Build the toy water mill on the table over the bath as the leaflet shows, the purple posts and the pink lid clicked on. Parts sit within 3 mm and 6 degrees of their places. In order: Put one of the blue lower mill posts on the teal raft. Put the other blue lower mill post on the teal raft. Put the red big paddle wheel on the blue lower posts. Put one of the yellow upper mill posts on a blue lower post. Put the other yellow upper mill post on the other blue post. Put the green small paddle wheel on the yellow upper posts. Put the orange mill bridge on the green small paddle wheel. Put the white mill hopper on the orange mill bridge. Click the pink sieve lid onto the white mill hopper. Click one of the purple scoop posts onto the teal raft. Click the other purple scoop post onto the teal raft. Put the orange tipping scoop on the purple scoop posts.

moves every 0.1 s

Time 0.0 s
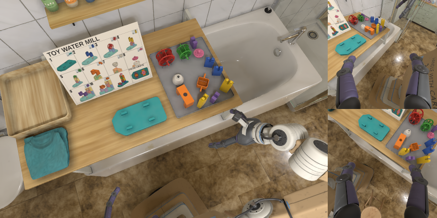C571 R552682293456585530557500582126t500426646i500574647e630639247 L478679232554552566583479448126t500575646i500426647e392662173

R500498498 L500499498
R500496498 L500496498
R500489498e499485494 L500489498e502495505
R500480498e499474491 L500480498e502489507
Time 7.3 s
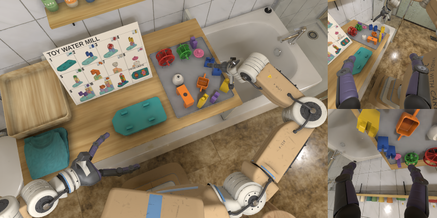C571 R570717375502582557400500504121t500431647i500568647e604653295 L466668271567552553570479432126t500575646i500426647e372653234

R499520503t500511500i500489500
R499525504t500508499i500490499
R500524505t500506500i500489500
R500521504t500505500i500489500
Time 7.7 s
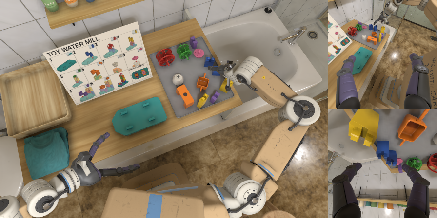C571 R570727377502582557400500504095t500442646i500554647e603657297 L466668271567552553570479432126t500575646i500426647e372653234

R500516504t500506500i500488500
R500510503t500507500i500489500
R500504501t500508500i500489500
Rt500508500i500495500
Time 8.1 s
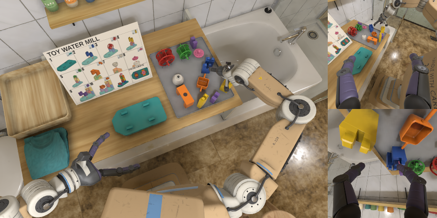C571 R570732379502582557400500504074t500451646i500541647e602659298 L466668271567552553570479432126t500575646i500426647e372653234

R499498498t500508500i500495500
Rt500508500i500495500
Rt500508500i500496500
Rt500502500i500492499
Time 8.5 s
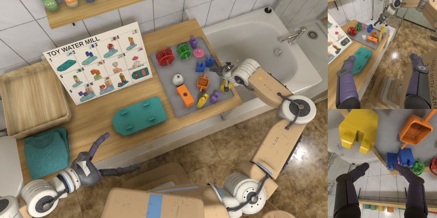C571 R570732379502582557400500504059t500461646i500537647e602659298 L466668271567552553570479432126t500575646i500426647e372653234

Rt500514497i500476494
R498498499t500507499i500491498
R491497500501500500500t500500501i500507501
R481496500503500500500t500494501
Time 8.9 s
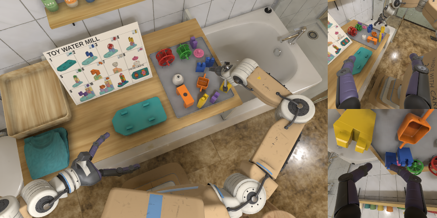C571 R568731379502581558400500504047t500466646i500529646e601659299 L466668271567552553570479432126t500575646i500426647e372653234

R470495501504499500500
R462495503504499500500t500499500e475495515
R462496504504499500500
R468497504504499500500
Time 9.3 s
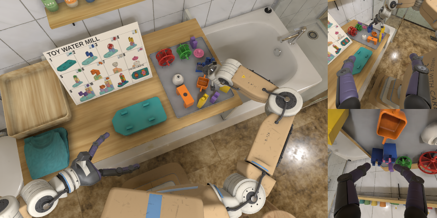C571 R553730381502578562400500502055t500464646i500535646e593657304 L466668271567552553570479432126t500575646i500426647e372653234

R479502504503499500500
R488505505
R496504502
R499500500
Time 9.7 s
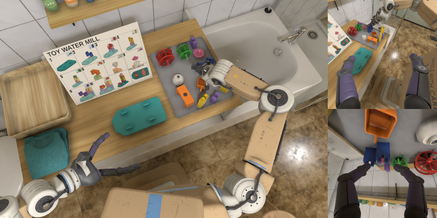C571 R549732383501577564400500502055t500464646i500535646e588659306 L466668271567552553570479432126t500575646i500426647e372653234

hold
hold
R499507504501500500500
R499517509
R499522512
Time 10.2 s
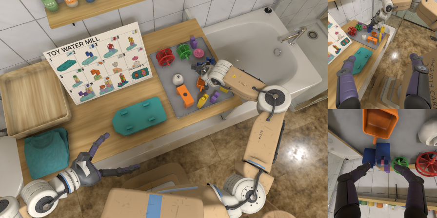C571 R548736385501577564400500502055t500464646i500535646e587661307 L466668271567552553570479432126t500575646i500426647e372653234

R499521512501500500500t500501500i500499500
R500516509t500507499i500490499
R500510505t500501500i500499500
R500503502t500510499i500487498
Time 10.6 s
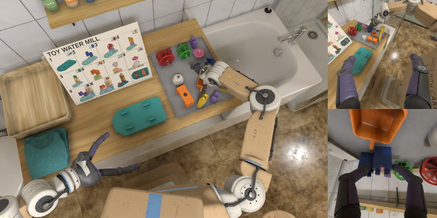C571 R548744390501576565400500502046t500468646i500530646e583665309 L466668271567552553570479432126t500575646i500426647e372653234

R500500499t500498501i500503501
hold
Rt500505499i500493499
Rt500522494i500471491
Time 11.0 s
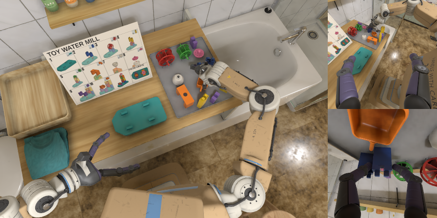C571 R548744390501576565400500502045t500468646i500530647e583666309 L466668271567552553570479432126t500575646i500426647e372653234

Rt500533487i500455479
Rt500534484i500453474
R500497499t500535484i500452473
R500489499
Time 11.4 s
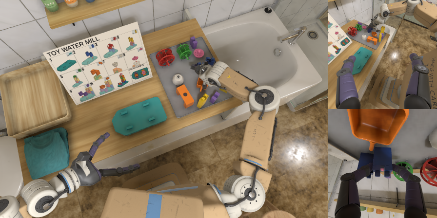C571 R548744390501576565400500502037t500473645i500526646e583666309 L466668271567552553570479432126t500575646i500426647e372653234

R499480498
R496471495e499485501
R491466492500499500500e498480499
R481466485500497500500
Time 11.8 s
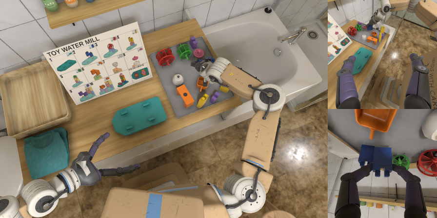C571 R547734389501576565400500501037t500473645i500526646e584660308 L466668271567552553570479432126t500575646i500426647e372653234

R471473477499495500500
R464480472499494500500
R460485469500493499500
R458488467500493499500
